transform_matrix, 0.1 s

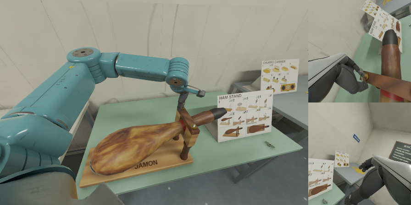R 564 -377 387, 63 11 -77, 74 -37 56, 90, tips 15 -6 124, 21 99 125, 4 99 125. L 543 159 296, -2 0 -100, -100 -10 1, 15, tips 14 -23 124, 17 -63 124, 7 -44 64. Base. Head 33 37. Camera 139 50 615, 67 44 -60, 55 -83 0
right matrix: 0.222 0.743 0.631 0.564 0.922 -0.370 0.112 -0.377 0.317 0.557 -0.767 0.387; gripper: 0.090; thumb: 0.015 -0.006 0.124; index: 0.021 0.099 0.125; middle: 0.004 0.099 0.125
left matrix: 0.097 -0.995 -0.015 0.543 -0.995 -0.097 0.004 0.159 -0.006 0.015 -1.000 0.296; gripper: 0.015; thumb: 0.014 -0.023 0.124; index: 0.017 -0.063 0.124; middle: 0.007 -0.044 0.064
base: 0.000 0.000 0.000
head: 0.585 0.650

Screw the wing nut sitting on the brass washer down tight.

right matrix: 0.223 0.744 0.629 0.566 0.922 -0.371 0.112 -0.379 0.317 0.555 -0.769 0.385; index: 0.022 0.099 0.125
left matrix: -0.189 -0.982 -0.006 0.547 -0.982 0.189 -0.007 0.155 0.008 0.004 -1.000 0.294; gripper: 0.000; thumb: 0.019 -0.059 0.111; index: 0.019 -0.038 0.114; middle: 0.007 -0.044 0.063
